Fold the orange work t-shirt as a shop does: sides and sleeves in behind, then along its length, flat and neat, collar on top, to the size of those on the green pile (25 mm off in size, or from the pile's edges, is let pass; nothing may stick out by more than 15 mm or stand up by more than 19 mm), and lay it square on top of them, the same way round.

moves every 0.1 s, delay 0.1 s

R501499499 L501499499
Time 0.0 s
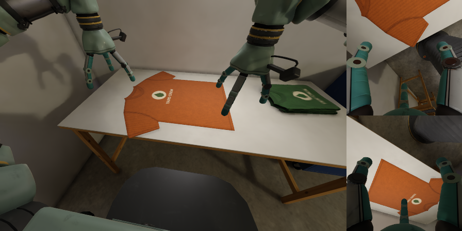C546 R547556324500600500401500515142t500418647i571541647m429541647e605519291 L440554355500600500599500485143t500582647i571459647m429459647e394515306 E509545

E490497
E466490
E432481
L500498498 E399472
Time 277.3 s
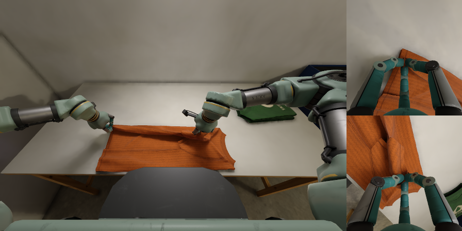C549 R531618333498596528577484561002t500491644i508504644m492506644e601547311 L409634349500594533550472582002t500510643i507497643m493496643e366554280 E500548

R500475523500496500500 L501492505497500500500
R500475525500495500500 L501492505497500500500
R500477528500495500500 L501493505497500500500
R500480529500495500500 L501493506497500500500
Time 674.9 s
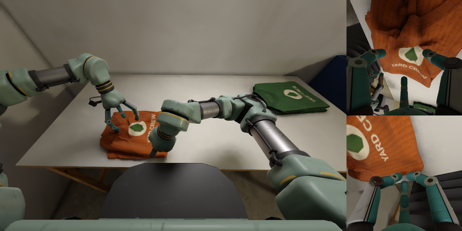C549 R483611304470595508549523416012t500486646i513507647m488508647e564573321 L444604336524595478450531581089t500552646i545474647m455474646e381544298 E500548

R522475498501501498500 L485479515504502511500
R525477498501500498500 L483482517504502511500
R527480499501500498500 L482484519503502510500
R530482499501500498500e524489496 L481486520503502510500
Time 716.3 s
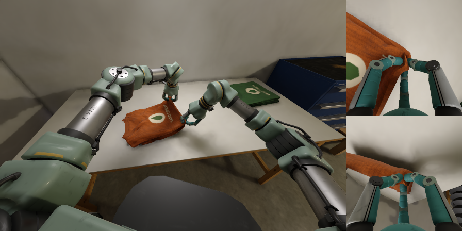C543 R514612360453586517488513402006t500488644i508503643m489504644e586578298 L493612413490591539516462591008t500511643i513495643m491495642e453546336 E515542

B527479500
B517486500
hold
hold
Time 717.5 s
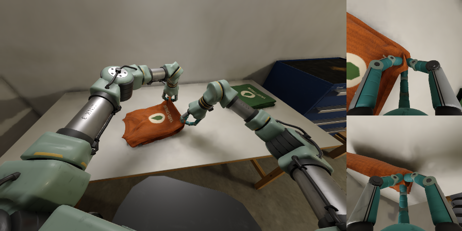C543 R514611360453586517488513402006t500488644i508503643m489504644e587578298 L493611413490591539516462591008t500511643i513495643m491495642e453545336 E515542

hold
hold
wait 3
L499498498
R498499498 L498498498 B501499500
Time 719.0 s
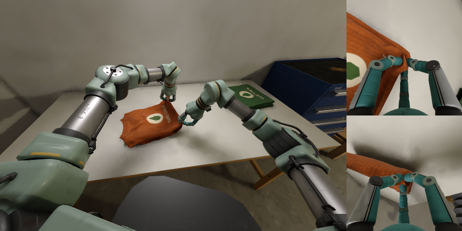C543 R511611359453587517488513402006t500488644i508503643m489504644e585578299 L490611412490591540516462591008t500511643i512495643m491495642e449545336 E515542

R487498496 L487498496 B505490500
R486498496 L486498496 B505489500
R486499496 L485498496 B505489500
R484498495 L483498496 B506488500
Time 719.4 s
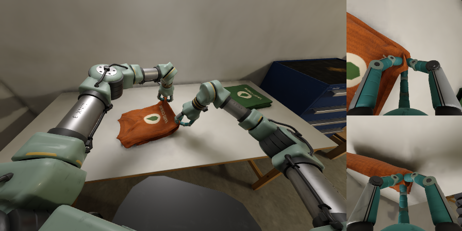C543 R507611359453587517488513402006t500488644i508503643m489504644e582578300 L486611411490591540516462591008t500511643i512495643m491495642e444544336 E515542

R483498495 L482498495 B506487500
R482498495 L481499496 B506486500
R482499495 L482499495 B506486500
R481498495 L481498495 B507486500
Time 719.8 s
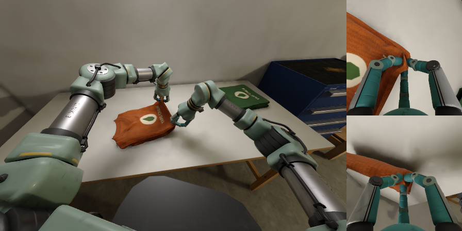C543 R501611358453587517488513402006t500488644i508503643m489504644e579578301 L480611410490591540516462591008t500511643i512495643m491495642e438543336 E515542

R480499495 L480498495 B507486500
R480499495 L479498496 B507485500
R479498495 L478498495 B507484500
R480498495 L479498495 B508484500
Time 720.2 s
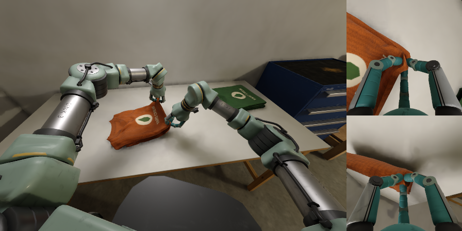C543 R494611357453587517488513402006t500488644i508503643m489504644e574578303 L473611409490591540516462591008t500511643i512495643m491495642e432542335 E515542

R479498495 L478498495 B508484499
R479498495 L478499495 B507484499
R477498494 L477499495 B507484500
R478498494 L478498494 B508484500
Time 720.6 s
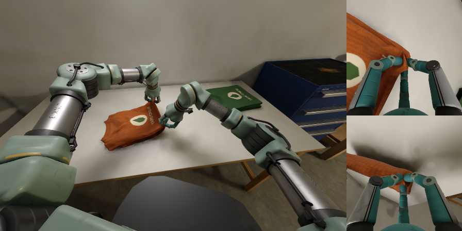C543 R487612356453587517488513402006t500488644i508503643m489504644e569578304 L466611408490591540516462591008t500511643i512495643m491495642e425542333 E515542

R478498494 L478498495 B508484500
R479499495 L478499495 B507484500
R479498495 L479498495 B507484500
R479498494 L478497495 B507484500
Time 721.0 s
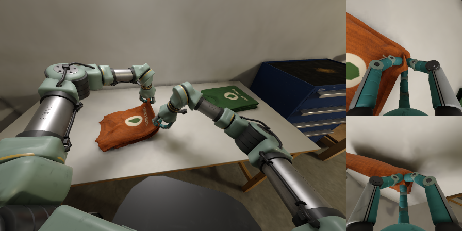C543 R480611354453587517488513402006t500488644i508503643m489504644e563578305 L459611407490591539516462591008t500511643i512495643m491495642e419542331 E515542

R479498494 L479497495 B507485500
R480499495 L479498495 B507485500
R480498495 L480499495 B507486500
R481498496 L481499496 B507486500
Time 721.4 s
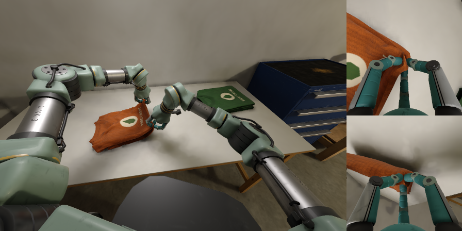C543 R473611353453587517488513402006t500488644i508503643m489504644e558578306 L452611406490591540516462591008t500511643i512495643m491495642e413542329 E515542

R481498495e480502500 L482499496 B506487500
R482498495 L482498496 B506487500
R483498495 L483498495 B506488500
R485498496 L484498496 B505488500
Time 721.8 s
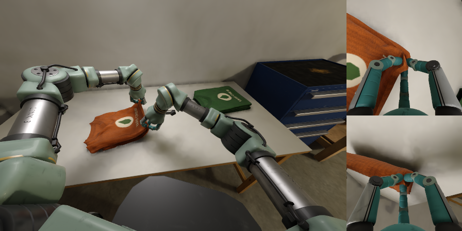C543 R466611352453587517488513402006t500488644i508503643m489504644e552578306 L445611405490591540516462591008t500511643i512495643m491495642e408542327 E515542

R486499496 L485499496 B505489500
R487498496 L486498496 B505490500
R487498496 L487498496 B505491500
R488498496 L488499497 B504492500
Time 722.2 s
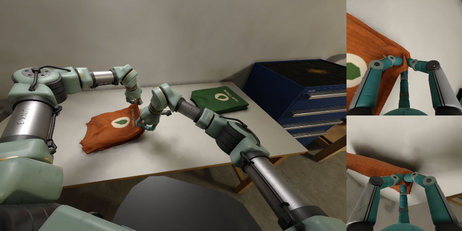C543 R461611351453587517488513402006t500488644i508503643m489504644e547577306 L440611404490591540516462591008t500511643i512495643m491495642e404542325 E515542

R490498496 L489498497 B503492500
R491498496 L491498497 B503493500
R493498497 L493497497 B502494500
R495499498 L494498498 B502496500
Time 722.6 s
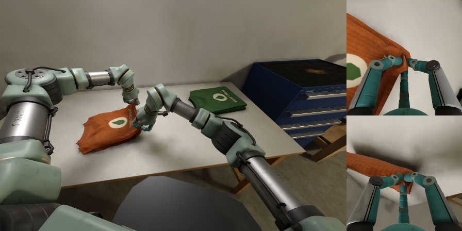C543 R457611350453587517488513402006t500488644i508503643m489504644e544577305 L436611403490591539516462591008t500511643i512495643m491495642e401542323 E515542

R495499498 L495498499 B502497500
L496498499 B502497500
R498498498 L498498499
R500498498
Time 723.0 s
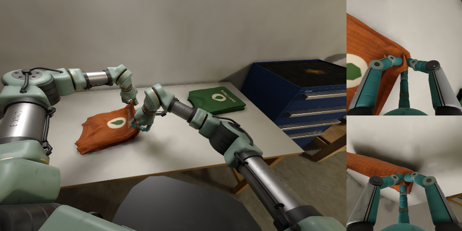C543 R455611350453587517488513402006t500488644i508503643m489504644e542577305 L434611403490591539516462591008t500511643i512495643m491495642e400542323 E515542

L500498498
hold
hold
hold
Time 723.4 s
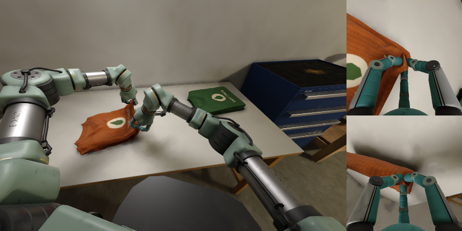C543 R455611350453586517488513402006t500488644i508503643m489504644e542577305 L434611403490591540516462591008t500511643i512495643m491495642e400542323 E515542

hold
hold
E498500
E483500
E459500
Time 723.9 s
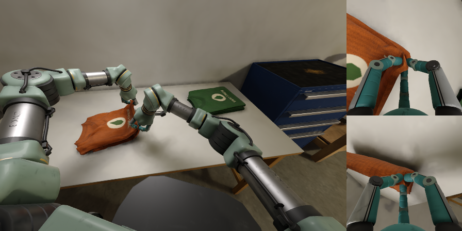C543 R455611350453586517488513402006t500488644i508503643m489504644e542577305 L434611403490591539516462591008t500511643i512495643m491495642e400542323 E515542

E440500
E442500
hold
hold
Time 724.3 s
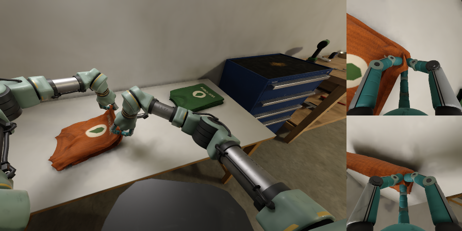C543 R432611340450586508507513401006t500488644i508503643m489504644e526577312 L401611387483591537498462593008t500511643i512495643m491495642e384542302 E504542

hold
hold
hold
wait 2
R502498501 L503498501
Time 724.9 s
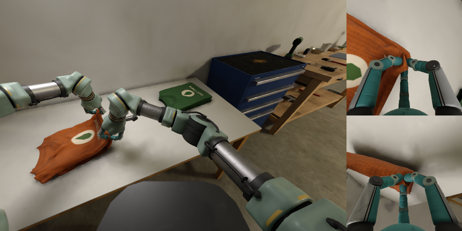C543 R425611335450586504514513402006t500488644i508503643m489504644e521577314 L391611381480591536492462592008t500511643i512495643m491494642e379542294 E500542

R504498503e502495502 L504498503
R506498505e504494503 L506498506501501500500
R507498506e505494503 L507498507
R508498507500501501500e506496503 L509498508502501500500
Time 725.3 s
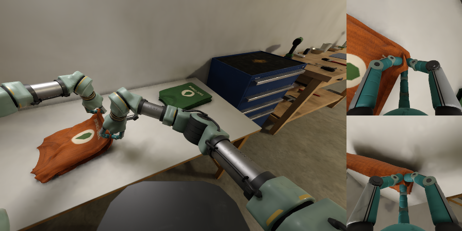C543 R426611337450587504514513402006t500488644i508503643m489504644e522575315 L392611382481591536492462592008t500511643i512495643m491494642e380542295 E500542

R508497507 L509497509502501501500
R509497509 L510497510502501501500
R509497509 L510497510502501501500
R509498510501501500500 L510498511502501500500
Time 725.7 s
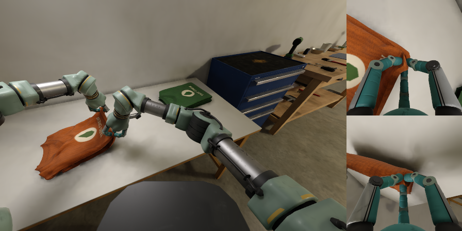C543 R428611339450586505513513402006t500488644i508503643m489504644e524574316 L395611385480590538494460592008t500511643i512495643m491494642e382543297 E500542

R510498510 L511498511502502500500
R510498511 L511497512502502500500
R511498511500501501500 L512497512502502501500
R511497511 L512497513503501501500
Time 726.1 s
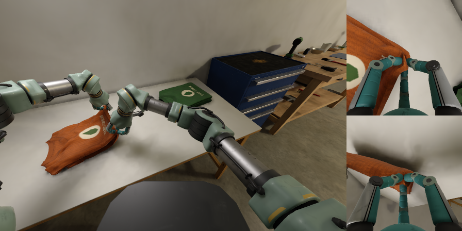C543 R431611343450586506512514402006t500488644i508503643m489504644e526574316 L398611389481590540495459591008t500511643i512495643m491495642e385543300 E500542

R511497511500501501500 L512498513503501501500
R511497512 L512498514503501500500
R511497512 L512498514502502500500
R511497513501501501500 L513497514502502501500
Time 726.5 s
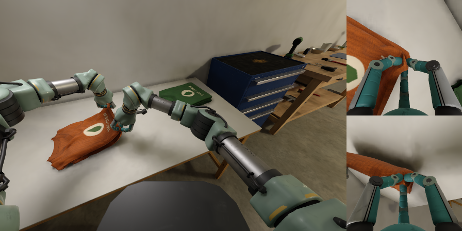C543 R434611347449586506511514402006t500488644i508503643m489504644e528573317 L402611394481589542496456590008t500511643i512495643m491495642e388544303 E500542

R512497513 L513497514503502501500
R512497513 L513497514
R512497512500501501500 L512497514503502500500
R511498512 L513497514
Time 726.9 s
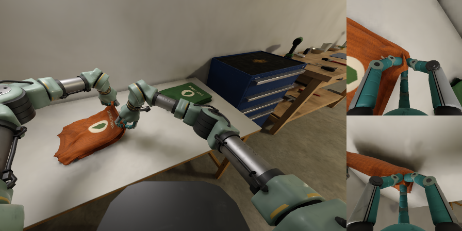C543 R437610352449585507510514402006t500488644i508503643m489504644e530573318 L406610399481587545498454589008t500511643i512495643m491495642e393545306 E500542

R511498512 L512498514503502501500
R511497512501501500500 L513497514
R511497512 L512497513503502501500
R511497512 L512497513
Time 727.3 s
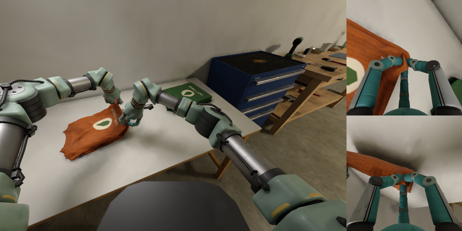C543 R441610357448585508509514401006t500488644i508503643m489504644e532572318 L410610404482586547500452588008t500511643i512495643m491495642e397546309 E500542

R511497511500501501500 L512498513503502500500
R510497511 L512498512
R511498510500501501500 L511498512502501501500
R510498510 L511497511502501501500
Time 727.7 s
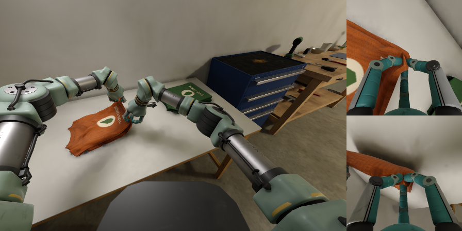C543 R443610361448585508508514401006t500488644i508503643m489504644e533572319 L413610409483585550502450587008t500511643i512495643m491495642e402547312 E500542

R510498509 L511497511502501501500
R509497509501501500500 L510497510502501500500
R509497508 L509498510502501500500
R508497508500501501500 L508498509502502500500
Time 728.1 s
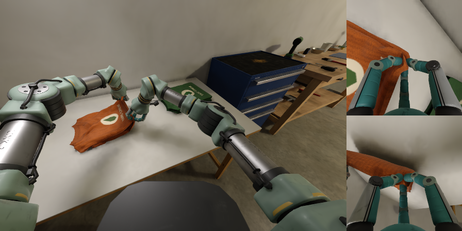C543 R446610365448585509507515401006t500488644i508503643m489504644e534571319 L416609413483584551503449586008t500511643i512495643m491495642e407548315 E500542

R508498507 L508498508502502501500
R507498506 L507497507502501501500
R506498505 L507498506
L505498503
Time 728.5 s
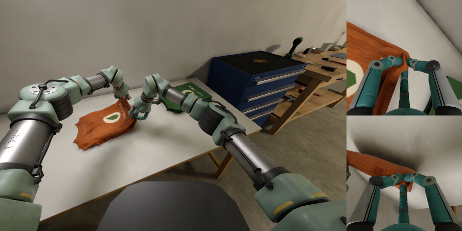C543 R448609367447585509506514401006t500488644i508503643m489504644e535570319 L419609416483583553504447585008t500511643i512495643m491495642e410550316 E500542

R503498500501500500500
hold
hold
hold
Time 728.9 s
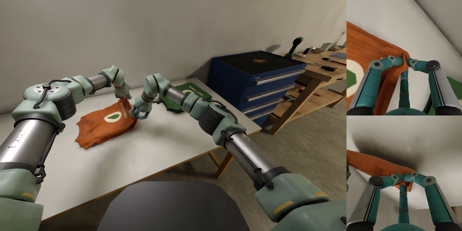C543 R449609368448585510506515401006t500488644i508503643m489504644e535570319 L419609417483583553505447585008t500511643i512495643m491495642e412550317 E500542

hold
B501499500
B504493500
B509483500
B516472500
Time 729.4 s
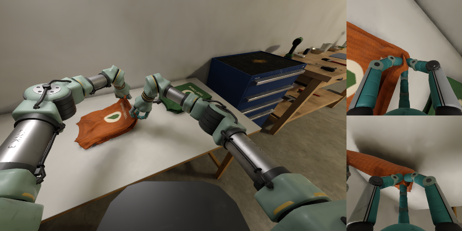C543 R449609369448585510506515401006t500488644i508503643m489504644e536570320 L420609417483583553504447584008t500511643i512494643m491495642e413550318 E500542

B522462500
B526454499
L503499500 B530448499
B532444499
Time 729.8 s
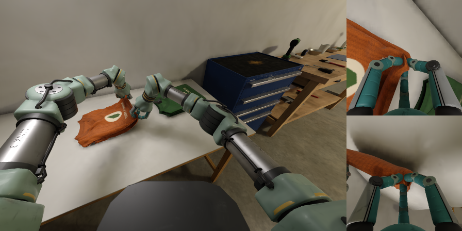C543 R450609369448585510506515401006t500488644i508503643m489504644e536570320 L420609418483583553505447585008t500511643i512494643m491495642e414550318 E500542

B533442500
B533442500
B532444499
B530448499
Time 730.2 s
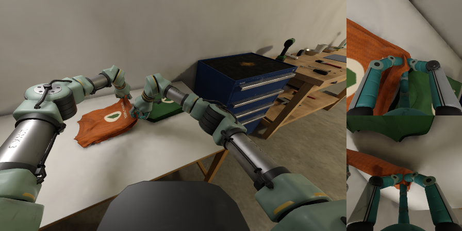C543 R449609368447585510506515401006t500488644i508503643m489504644e535570320 L420609417483583553505447585008t500511643i512494643m491495642e412550317 E500542

B526454499
B521463500
B516473500
B510483500
